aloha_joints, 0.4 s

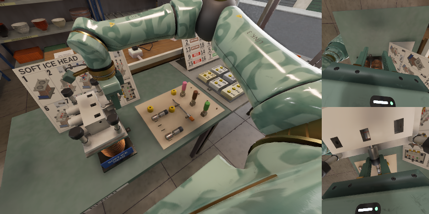R joints 113 22 -102 96 -108 99 -48, 484 -70 191, 0 0 -100, 100 0 0, 24. L joints 128 43 -113 86 -104 109 78, 538 274 271, -1 -1 -100, 96 -27 -1, 41. Torso joints 293. Base. Camera 149 -44 518, 54 -35 -76, -54 -84 0
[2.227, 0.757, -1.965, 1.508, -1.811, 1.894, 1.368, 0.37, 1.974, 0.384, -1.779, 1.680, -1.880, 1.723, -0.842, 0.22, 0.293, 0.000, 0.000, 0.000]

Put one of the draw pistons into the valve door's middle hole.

[2.226, 0.761, -1.966, 1.508, -1.810, 1.893, 1.364, 0.37, 1.967, 0.344, -1.768, 1.654, -1.876, 1.717, -0.828, 0.00, 0.293, 0.000, 0.000, -0.001]
